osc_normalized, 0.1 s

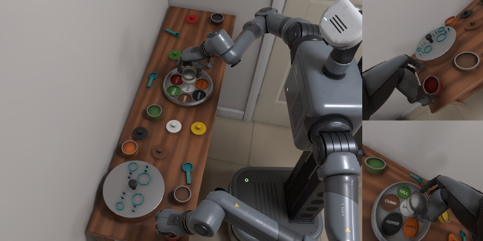R 470 -248 96, 0 0 -100, 91 -42 0, 33, tips 17 12 124, 27 80 125, 6 45 63, -14 43 56. L 524 372 78, 0 1 -100, -97 26 0, 50, tips 17 -1 123, 28 -91 125, 6 -44 75, -13 -40 67. Base. Camera 492 737 1209, 1 -56 -83, -100 -1 0

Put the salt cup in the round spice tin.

[0.000, 0.000, 0.000, 0.000, 0.000, 0.000, 0.62, 0.000, 0.000, 0.000, 0.000, 0.000, 0.000, 0.000, 0.000, 0.000, 0.000, 0.000, 0.000, 0.000, 0.000, 0.000, 0.000, 0.000, 0.000, -0.03, 0.000, 0.000, 0.000, 0.000, 0.000, 0.000, 0.000, 0.000, 0.000, 0.000, 0.000, 0.000, 0.000, 0.000, 0.000]
